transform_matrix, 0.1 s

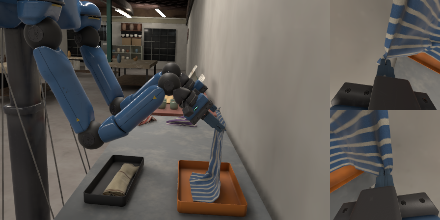R 665 -205 1080, 79 1 -62, 62 0 79, 3. L 664 -1 1102, 79 0 -62, -62 0 -79, 2. Base. Camera 525 -1134 1342, -5 97 -22, 100 6 4
right matrix: -0.008 0.618 0.786 0.665 1.000 0.004 0.006 -0.205 0.000 0.786 -0.618 1.080; gripper: 0.003
left matrix: 0.003 -0.618 0.786 0.664 -1.000 0.000 0.004 -0.001 -0.003 -0.786 -0.618 1.102; gripper: 0.002
base: 0.000 0.000 0.000

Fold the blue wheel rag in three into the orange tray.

right matrix: -0.008 0.634 0.773 0.675 1.000 0.005 0.006 -0.206 0.000 0.773 -0.634 1.071; gripper: 0.006
left matrix: 0.003 -0.633 0.774 0.674 -1.000 0.000 0.004 0.001 -0.002 -0.774 -0.633 1.091; gripper: 0.000
